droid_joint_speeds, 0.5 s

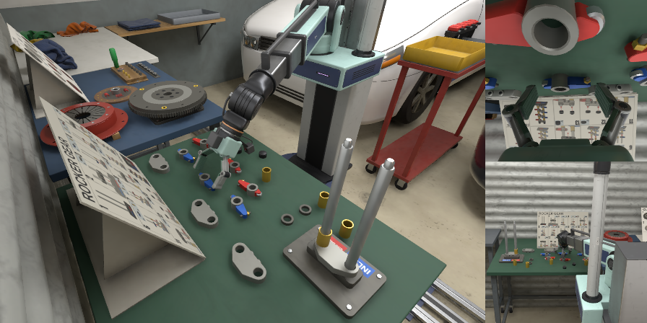R joints -24 80 90 90 -21 -48 36, 764 247 784, 60 -3 -80, 5 100 0, 92. Torso joints 586. Camera 1031 759 1264, -49 -63 -60, -78 62 -2

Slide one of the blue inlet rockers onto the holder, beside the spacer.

[0.00, -0.01, 0.001, 0.001, -0.01, 0.01, 0.01, 0.46, 0.000]
